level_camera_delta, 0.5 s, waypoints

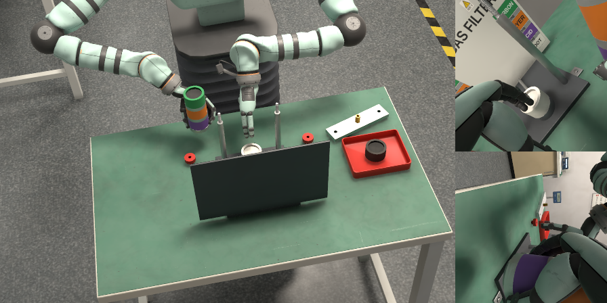R -187 1387 1347, 14 79 -60, 99 -6 16, 48, tips 13 7 104, 18 68 105, 4 68 105. L -53 1387 1331, 0 100 0, -4 0 100, 69, tips 13 2 105, 17 -80 106, 4 -80 105. Base. Camera 1479, -6 75 66, 100 8 0

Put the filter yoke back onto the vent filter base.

R568499500500500500485t500524497i499485498m500492499 L591509530500474501487t500491500i500505500m500507500 B500500500
